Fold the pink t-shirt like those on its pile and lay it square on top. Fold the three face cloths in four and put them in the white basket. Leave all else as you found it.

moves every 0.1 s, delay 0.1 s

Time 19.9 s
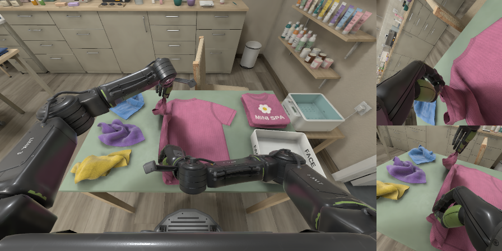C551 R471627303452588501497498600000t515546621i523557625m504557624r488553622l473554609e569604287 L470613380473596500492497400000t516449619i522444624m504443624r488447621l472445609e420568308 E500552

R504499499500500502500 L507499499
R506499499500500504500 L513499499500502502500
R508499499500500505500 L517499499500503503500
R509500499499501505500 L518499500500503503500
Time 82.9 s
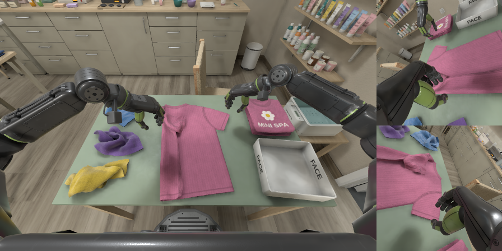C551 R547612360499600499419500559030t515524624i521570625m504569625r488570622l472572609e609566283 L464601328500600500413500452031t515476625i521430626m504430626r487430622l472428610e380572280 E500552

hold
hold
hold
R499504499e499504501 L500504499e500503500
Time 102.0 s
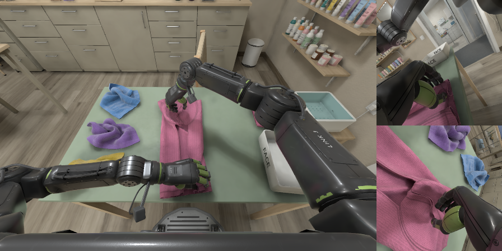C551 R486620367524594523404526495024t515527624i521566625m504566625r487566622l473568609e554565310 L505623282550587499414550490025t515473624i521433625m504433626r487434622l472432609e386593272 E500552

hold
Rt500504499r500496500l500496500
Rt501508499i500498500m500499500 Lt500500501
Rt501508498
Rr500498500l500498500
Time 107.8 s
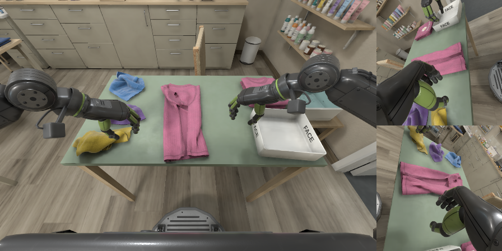C551 R542591327500600501414500551041t515519624i521575625m504576626r487576622l472578609e621559272 L447591314500600500412500452042t514481625i521425626m504425626r487425622l472423609e366555262 E500552

hold
hold
hold
hold
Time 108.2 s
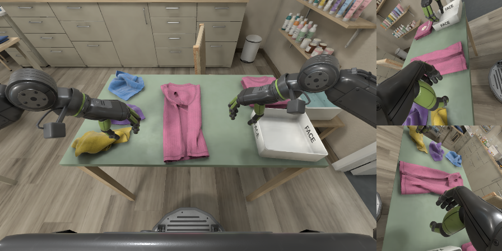C552 R542592326500600500414500551041t515519624i521575625m504576626r487576622l472578609e621559267 L447592313500600499412500452042t514481625i521425626m504425626r487425622l472423609e366555258 E500552

hold
hold
hold
hold
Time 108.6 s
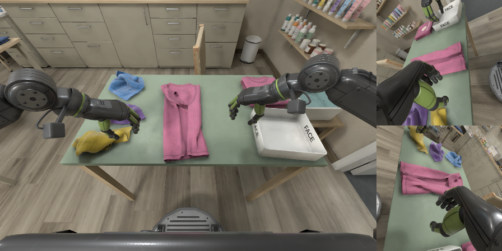C551 R542592326500600500414500551041t515519624i521575625m504576626r487576622l472578609e621559269 L447592313500600500412500452042t514481625i521425626m504425626r487425622l472423609e365555259 E500552

hold
R495500497500502501500 L506500499500497500500
R488502494500505501500i500499500m500499500 L512501499500493499500i500501500
R481505492500508501500 L519504499500489499500
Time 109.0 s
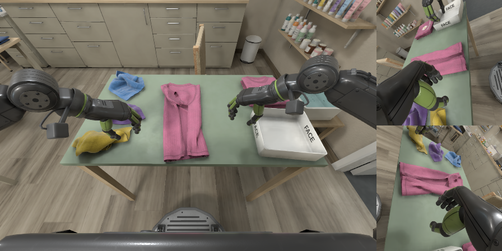C551 R541592326499600500415499553041t515519624i521575625m504576626r487576622l472578609e621559269 L449592313500600500414500450042t514481625i521425626m504425626r487425622l472423609e366555260 E500552

R477507490500510502500 L524506498499485498500
R476510490499512502500 L525509498499484498500
R476512490499512503500r500499500l500499500 L524511499499484498500t501499500
R477513491500512503500 L522513499499484498500
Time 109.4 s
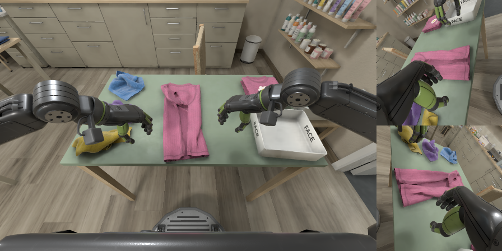C551 R530596322497600499425498566041t515519624i521575625m504575626r487576622l472578609e618561272 L459596313503600499427501432041t514481625i521425626m504425626r487425622l472423609e369558267 E500552

R479515492500511502500 L521514498500483497500
R480516492500511502500 L520515498500483497500
R481516493500512503500t500501500m500499500 L518516499499484498500m500501500l500501500
R482517493499512503500 L517517499499484498500
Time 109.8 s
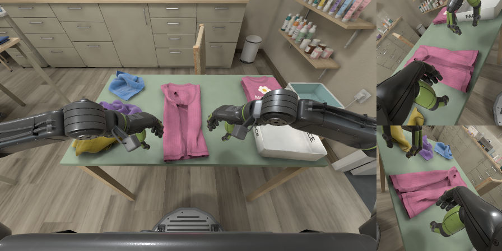C551 R521603319493600500438495578041t515519624i521575625m504575626r487575622l472577609e614566278 L468602313508600499446503416041t515481625i521426626m504425626r487425622l472423609e375564276 E500552

R483518494499512502500 L516518499500483498500
R485520494499512501500 L515521498499483499500e523520520
R486521495500511501500 L513522498499485499500
R489518496500509500500e486514508 L510518499499488500500
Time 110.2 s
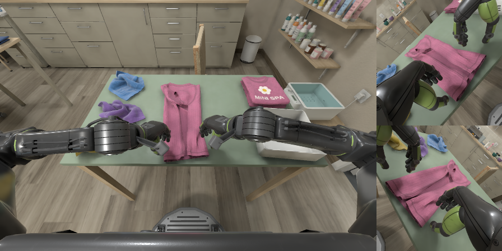C551 R514612317490599500453495588039t515519624i521575625m504574625r487575622l472577609e607574283 L475611312510599499468503405040t515481625i521426626m504426625r487425622l472424609e384572285 E500552

R493512497500506500500 L506514499500491500500
R497506498500503500500 L502507499500495500500
hold
L500499499
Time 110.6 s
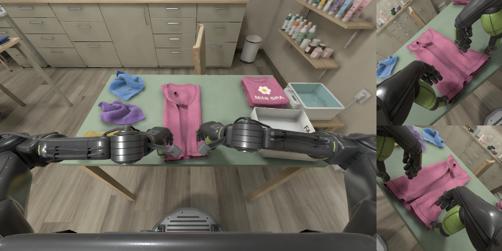C551 R511617316489599501460495591039t515519624i521575625m504574625r487575622l472577609e603579285 L477617312511599500479502402040t515481625i521426626m504426625r487425622l472424609e390579288 E500552

hold
R500500500 L500500499
R499503499500500499500 L501503499501500501500
R498507498501500498500 L502507499502500501500
R498509499502500498500 L502509498502500501500
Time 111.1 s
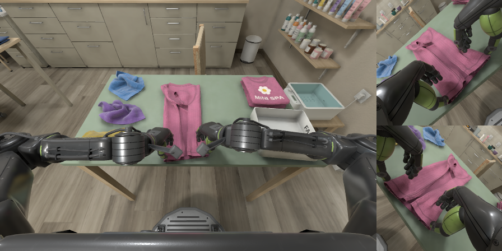C551 R511618316490600501460495591039t515519624i521575625m504574625r487575622l472577609e602580285 L477618312510600501479503402040t515481625i521426626m504426625r487425622l472424609e390579288 E500552

R498510499 L502509498503500502500
R498509498501500498500 L502509498503500502500
R499508498502500498500 L502509498502500501500
R499505499 L501505499
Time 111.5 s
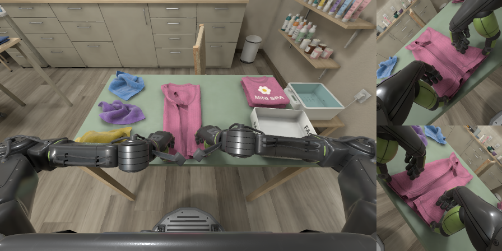C551 R510622316493600503460495591039t515519624i521575625m504574625r487575622l472577609e601582285 L478622312507600504479506402040t515481625i521426626m504426625r487425622l472424609e392582288 E500552

hold
hold
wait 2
R500500499 L500501499
R500502499 L500502500
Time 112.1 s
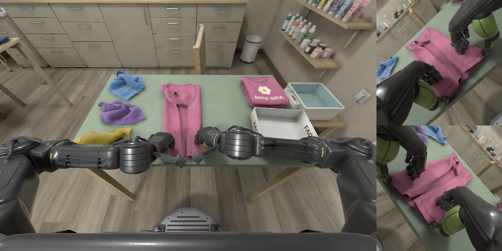C551 R510623316493600504460494591039t515519624i521575625m504574625r487575622l472577609e600583285 L478623312507600505479506402040t515481625i521426626m504426625r487425622l472424609e392583288 E500552

R500503499 L500503500
R500503500 L500503499
R500503500 L500503499
R500503499 L500502499
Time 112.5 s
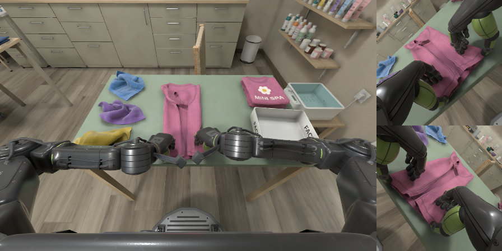C551 R510625317493600504460494591039t515519624i521575625m504574625r487575622l472577609e600584285 L478625312507600505479506402040t515480625i521426626m504426625r487425622l472424609e392584287 E500552

L500502499
Rt501500501 L500503500
Lt500501500
Lm500499500
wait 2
Rt501501500r500496500l500496500 Li500501500r500505500l500504500
R500503500t501507499i500497500m500498500r500493500l500493500 L500502500t500493499i500505499m500502499r500507500l500506500
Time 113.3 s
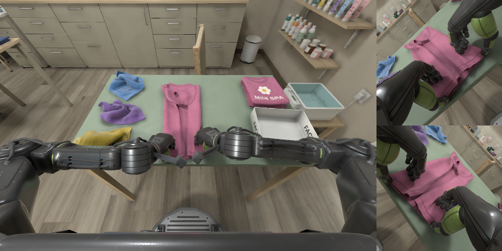C551 R510625317493600503460494591039t515520625i521575625m504574625r487575622l472577609e600584285 L478625313507600505479506402040t515480624i521426626m504426625r487425622l472424609e392584287 E500552

R500503501t501514497i499493499m500496499 L500502501t501484497i500509498m500505499
R499503502t502524494i499488498m500493498 L501502502t502473493i499514497m500508498
R499502502t503530490i499484496m501490497r500498500l500498500 L501502502t503470490i499516496m500509498r500502500l500502500
R499501501t502524491i500486496m501491498r500497500l500497500 L500501501i499513496m500509498r500504500l500504500
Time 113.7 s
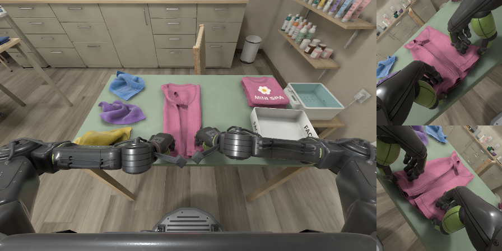C551 R510625317493600503460494591022t516532622i521568625m504570625r487568622l472570609e600584285 L478626313507600505479506402020t516466622i521434624m504430624r487432622l472429609e393584287 E500552

R499501500i500489497m500492499r500495500l500495500 L500501501i500511497m500508499r500505500l500506500
R499501500t501508498i500491498r500495500l501495500 L500501501t501492498i500510498r500505500
R499502500i500490498r500495500l501495500 L500502501t501491497i500511498r500504500l501505500
R499502501t500508497m500495499r500496500 L500502501500500501500m501505500r500504500l501504500
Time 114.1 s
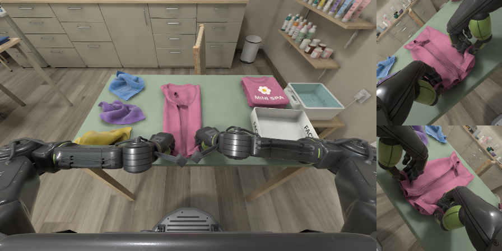C551 R509625318493600504460494591001t517546619i521562624m504563624r487564622l472566609e599585285 L479626314507600505479507402002t517455619i521439624m504437623r487436622l472435609e393584287 E500552

Rt500509496i500490497m500494499r500496500l500497500 L500502501i500511496m501505499r500504500l500504500
R499503501i499490497l500497500 L501503502i500511496m500505499r500504500l500503500
R499503502t501513494i499488496m501494498 Lt501486494i499513495m500506498
Rt501517492i499486495m501493498r500499500l500498500 L500502501t502483492i499514495m500506498
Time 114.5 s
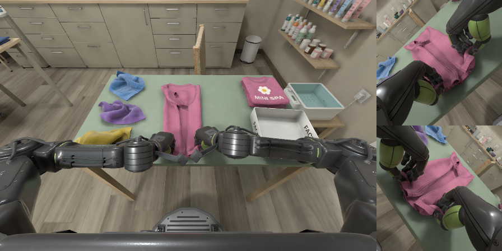C551 R509626319493600504460493591001t517545619i521561624m504561624r487559622l473562609e599585286 L479626315507600506479507403001t517456620i521440624m504439623r487441622l472439609e393585288 E500552

R500502502t501518492i500485495r500499500 L500502502i499515495l500501500
Rm500493498l500499500 L500503503t502482491m500507498r500501499
R499503502t501518491i499484494m500492497r500498500l500499500 Li499516494r500502499l500502500
R499503502t501519490r500498500l500498500 L500502502t502481491i499517494m501507498
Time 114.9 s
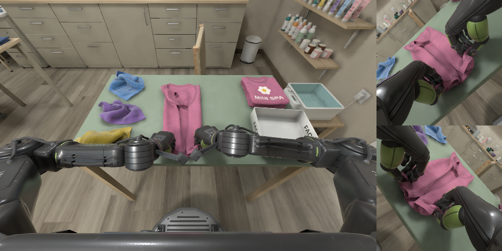C551 R509625319493600504459493591000t518546620i521561625m504560624r487558622l473560609e599585286 L479626315507600505479507403000t517455620i521440625m504440623r487442622l472440609e393584288 E500552

R499503502i499483493m500492497 L500503503m501507498
R500502502 Lt502480491r500501500l500501500
Rr500499500 L499503501i500518493m500508497r500502500l500501500
R501503501m501492497 Lt502479490l500502500
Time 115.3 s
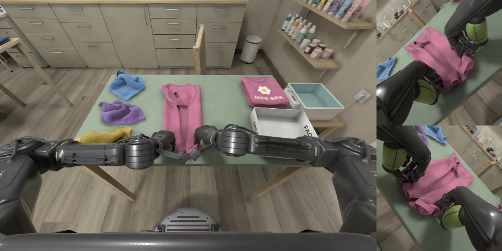C551 R508625320493600504459493591000t517546620i521561625m504559624r488556622l472558609e598585286 L479626316507600506479507403000t516456620i520440625m504442624r487444621l472442609e394584289 E500552

Rt501520490 Li500519493r500502500
Rl500499500 L499503500m501509497
Lt502479489
Ri499482494 Lt502478489r500501500l500501500
Li498519492
Rt501520490m500491497
Ri499482493r500499500 Li499520492m500509496r500501500
Rl500499500
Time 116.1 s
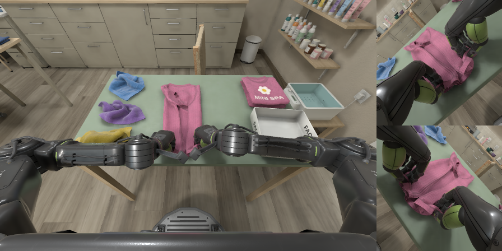C551 R508625320493600504459493591000t518545620i522561625m504559624r488555622l472557609e599585286 L479626316507600506479507403000t517455621i520440626m504442625r487447621l472445609e393584289 E500552

R500503500t501522489i498481492m501491496r500498500 L499502500
R501499501499501501500 L499499501499499499500t501477488l500501500
R502494502498502502500 L498494502498499497500t501477488
R503486505498503504500 L496486504498499496500
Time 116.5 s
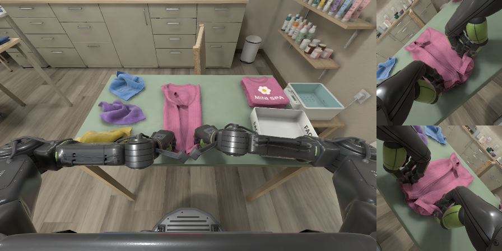C551 R508625320492600504460494591000t517546621i520561626m504558625r488554622l472556609e599584286 L479625316508600505479507402000t518456621i523441626m504443625r487448621l472445609e393584288 E500552

R503480506498503505500 L496480506498499495500m501509496
R503478507498503505500l500499500 L496478507498498495500t501477488r500501500
R503478508499504505500 L496477509498498495500
R503478511499505505500 L497478512498498495500
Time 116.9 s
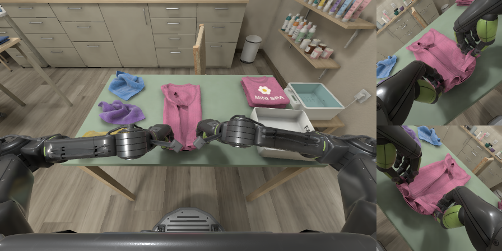C551 R509618322486599501464494593000t517546621i520561626m504558625r488553622l472556609e601581285 L478618318514599502482505402000t518455621i523440626m504443625r487448621l472446609e390580287 E500552

R503479512498505505500 L497479513498497495500
R502480513498504504500 L497480514498497496500
R501481513499504504500m500490496 L497480514498497496500m500509496
R501481513499504504500 L497480515499498496500
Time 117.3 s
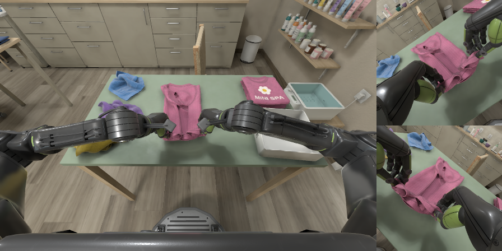C551 R510609328479598500471494596000t517546621i520561626m504558625r488553622l472555609e602578286 L477609324521598499486503401000t518455621i524440626m505443625r487449621l472446609e388575287 E500552

R501481514500503503500 L497481515500498497500l500501500e498488503
R500482515500503503500i500480492 L497482516500497497500i496521492
R499483516500503503500e497490507 L498483517499497497500t501477488
R499484517499503503500t502522488r500499500 L498484517499498497500i497522491
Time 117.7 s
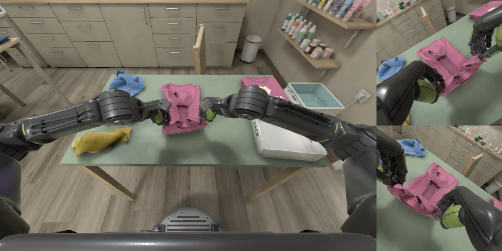C551 R510602333475597500476494597000t517546621i520561626m503558625r488553622l472555609e601575288 L476602330526597499489502401000t518454621i524440626m504446624r487449621l472446609e387571289 E500552

R499484517499503503500 L498485517500498497500t502477488r500501500
R499487513500502502500 L498488513500498498500
R499491508500501501500 L499491508500499499500m500506497l500501500
R500496503500501501500 L500495503
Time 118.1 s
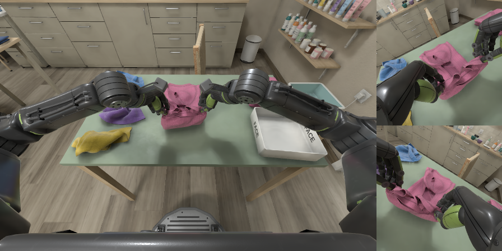C551 R510595341470595500480494598000t517546621i520561626m503558625r488552622l472555609e599571291 L475595338530595499493501400000t518453621i524440627m504447624r487449621l472447609e388568290 E500552

hold
hold
Li495522491m501506498
hold
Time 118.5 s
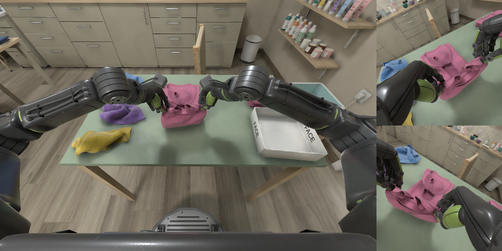C551 R510594342469595500481494598000t517546621i520561626m503558625r488552622l472555609e599571292 L475594339531595499493501400000t518453621i525440627m503447623r487450621l472448609e388568290 E500552

B503500500
Lt503478488m501506497r500501500 B512501500
L500500501i499523490 B526502500
B538503500
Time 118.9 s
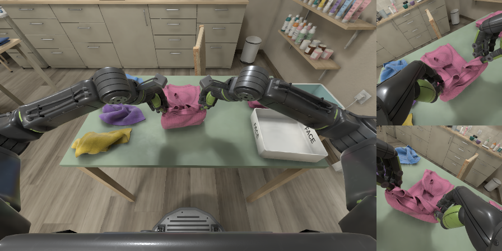C551 R510594343469595501481493598000t517546621i520561626m503558625r488552622l472555609e599571292 L475593340531595499493502400000t516453621i521440627m504447624r487450621l472448609e388568291 E500552

B544503501
Li492520492 B545503501
B540503500
B529502500
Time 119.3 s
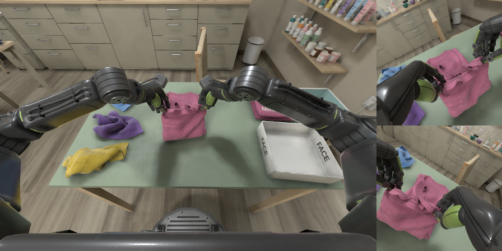C552 R510595342469595500481494598000t517546621i520561626m503558625r488552622l472555609e599571288 L475595340531595498493500400000t515451620i523442626m504447624r487450621l472448609e388568287 E500552

Li500523490m501508497l500501500 B515501500
hold
Li502525490
hold
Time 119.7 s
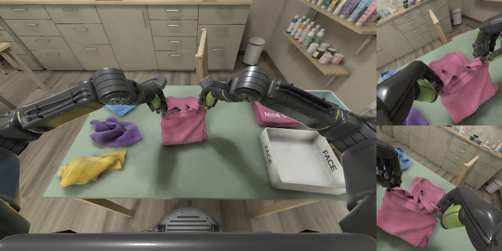C552 R510594341469595500481494598000t517546621i520561626m503558625r488552622l472555609e599571291 L475594338531595499493501400000t515451620i518439627m504447624r487450621l472449609e388568289 E500552

hold
Lt501479489r500501500
hold
hold
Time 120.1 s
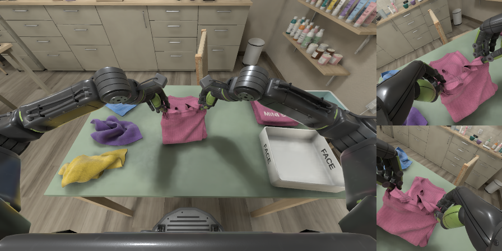C551 R510594342469595500481494598000t517546621i520561626m503558625r488552622l472555609e599571291 L475594340531595499493501400000t518451620i526441627m504447625r487451621l472449609e388568290 E500552

Lt502478488
Ll501501500
Lm500509495
hold
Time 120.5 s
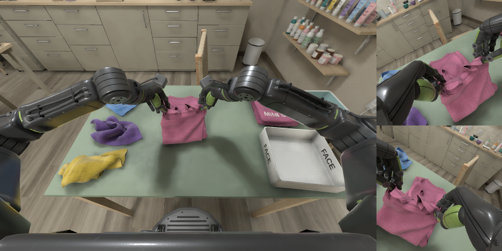C551 R510594342469595500481494598000t517546621i520561626m503558625r488552622l472555609e599571292 L475594340531595499493501400000t518450621i526441627m504447625r487451621l472449609e388568290 E500552

R500499500 L500499500
R500499503 L500499503m501507496
R500499507499501501500 L500499507499499499500
R500500513498502501500 L499500513498498499500
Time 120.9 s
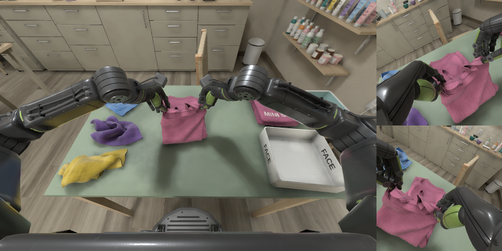C551 R510594343469595500481494598000t517546621i520561626m503558625r488552622l472555609e599571292 L475594341531595499493501400000t518450621i526441627m503449624r487451621l473450609e388568291 E500552

R499500517498502501500 L499500518497497499500
R499500519498502502500 L498501520497497499500
R499501520497503502500 L498501521497497498500
R499502520497503502500 L498502521497497498500
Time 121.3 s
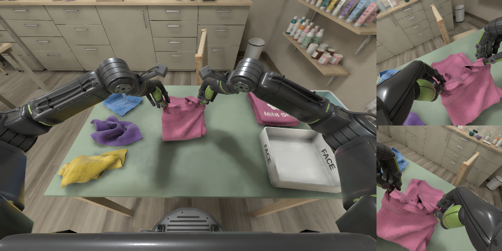C551 R509595351467594497485498599000t517546621i520561626m503558625r488552622l472555609e596571294 L474595349533594495497496400000t518450621i526441627m503449624r487451621l473450609e391568293 E500552

R499503520497502501500 L498503521497497499500
R499505520497502501500 L498504520497498499500
R499506520497503501500 L497506520498498499500
R499508519497502501500 L497509520498498499500
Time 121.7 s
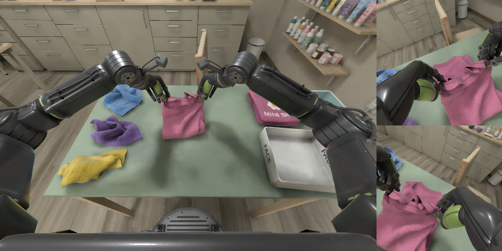C551 R509597360465593493488503599000t517546621i520561626m503558625r488552622l472555609e592572297 L474597358535593492501491400000t518450621i526441627m503449624r487451621l473450609e394569295 E500552

R499510518497502501500 L498511519497498499500
R499511518497503501500 L498511518497498499500
R499512517497503501500 L498511518497498499500
R499511517497502501500 L498511518497499499500
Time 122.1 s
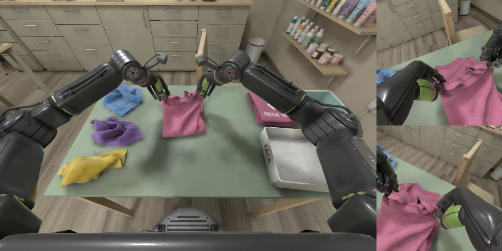C551 R508602369463592489492508599000t517546621i520561626m503557625r488552622l472555609e586573299 L473602367537592488503486401000t518450621i526441627m503449624r487451621l473450609e399570298 E500552

R499511517498501501500 L498511518497498499500e512499508
R499511517498502501500 L499511518498498500500
R499512516498502501500 L499510518498498500500
R499511515498502500500e485498506 L499511515498498500500
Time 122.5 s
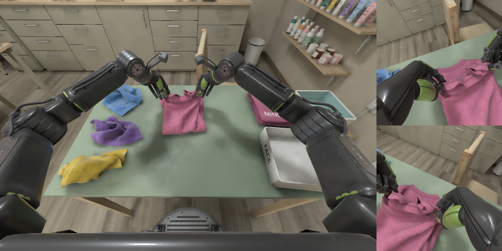C551 R507607376461591486494512599000t517546621i520561626m503557625r488552622l472555609e580574302 L472607375538591484505481402000t518450621i526441627m503449624r487451621l473450609e404571301 E500552

R499510513498502500500e486497506 L498510513498499500500
R499507509 L499508510499499500500
R500505505499501500500 L500504506
R500501502 L500501502500499500500
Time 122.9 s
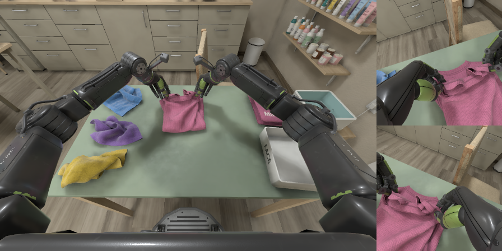C551 R507612381461591484496515599000t517546621i520561626m503557625r488552622l472555609e575573304 L472612380538591482507478403000t518450621i526441627m503449624r487451621l473450609e409571303 E500552

R500499500
hold
hold
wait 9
R501500501499499500500 L500501502499501500500
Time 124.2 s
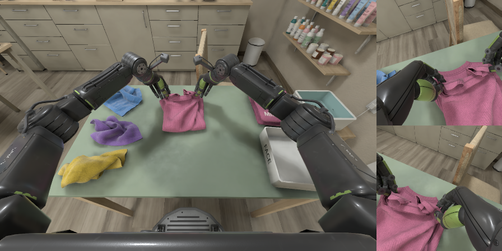C551 R507612382461591484496516599000t517546621i520561626m503557625r488552622l472555609e574573304 L472612381538591483507478403000t518450621i526441627m503449624r487451621l473450609e410572303 E500552

R501502503498499500500 L500503504497501500500
R501504504497499500500 L500503506496501500500
R501505504496499500500 L499504506497500500500
R501504505496499500500 L499505506497500500500
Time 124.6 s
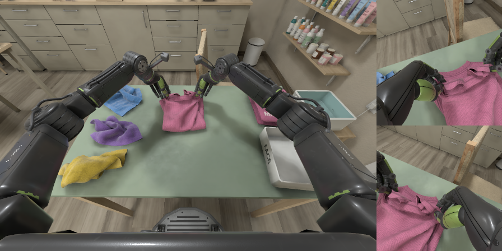C551 R507614384461590480495519598000t517546621i520561626m503557625r488552622l472555609e572573305 L472614383538590478506474404000t518450621i526441627m503449624r487451621l473450609e413571305 E500552

R501504504497499500500 L498505506497501500500
R501504504497500500500 L499503505497501500500
R501503503497500500500 L500502504497500500500
hold
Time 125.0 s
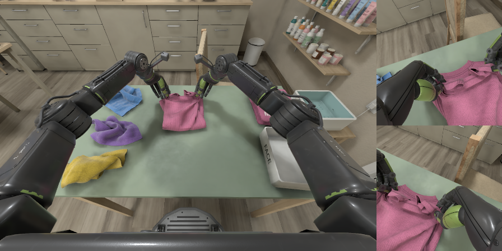C551 R507616386461589475494525597000t517546621i520561626m503557625r488552622l472555609e567572306 L471616386538588473505469405000t518450621i526441627m503449624r487451621l473450609e418570306 E500552

L500499500
hold
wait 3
L500499498
R500499499
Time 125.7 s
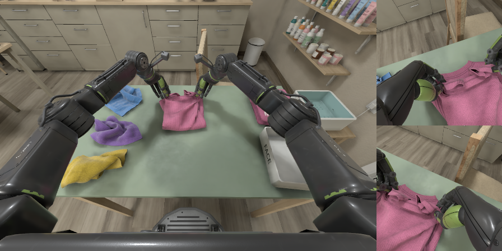C551 R507616386461588474493525596000t517546621i520561626m503557625r488552622l472555609e565572307 L471617386538588472505468405000t518450621i526441627m503449624r487451621l473450609e419570307 E500552

hold
L500499499500501500500
hold
hold
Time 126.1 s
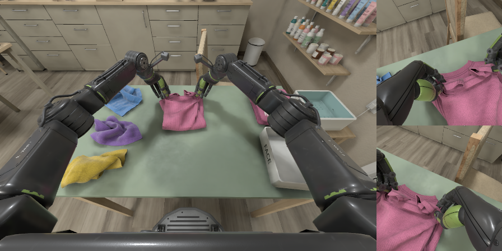C551 R507617386461588474493525596000t517546621i520561626m503557625r488552622l472555609e565572307 L471617386538588472505468405000t518450621i526441627m503449624r487451621l473450609e419570307 E500552

L500498498m501506497
Rt501515493i500485494m501495497r500503500l500503500 Lt500487493i494517493m501502498r500496501l499496500
Rt499497500i501496498m501503499r500508500l499509500 Lt498506501i495505497m501492501r500492500l498489501
Rt498483503i501505500m501509500r500513500l500510500 Lt498521504i497494499m501488501r499480502l499483500
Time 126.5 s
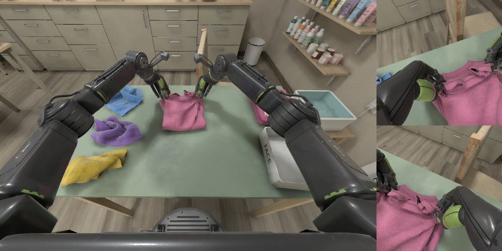C551 R507617386461588474493525596000t517545621i520561626m503558625r488554622l472556609e565572307 L471616386538588472505468405000t517450620i525440627m504449624r487450622l472448609e419570307 E500552

Rt498480503i501507500m501509500r500509499l500508500 Lt498525504i498492498m500486501r500484501l500485500
Rt499480503i501508501m500508501r500509500l501508500 Lt498525504i498491499m500487501r500489500l501492499
Rt500492501i500504500m500503500 Lt499510501i499495500m500493501l501495499
Rt500499500i500501500 Lt500502500i499499500m500498500
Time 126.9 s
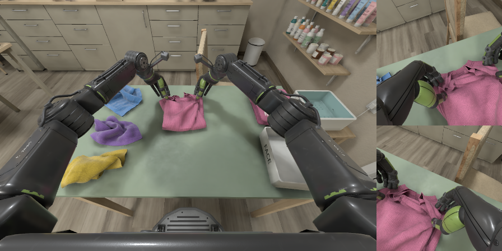C551 R507617386461588474493525596027t515525624i521568626m504568625r488566621l472568609e565572307 L471617386538588472505468405028t515475625i521432625m504433625r487433622l472432609e419570307 E500552

Rt500502500i500499500r500501500 Lt500497500i500501500m500501500
hold
Lt500499500
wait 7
R501499498
hold
hold
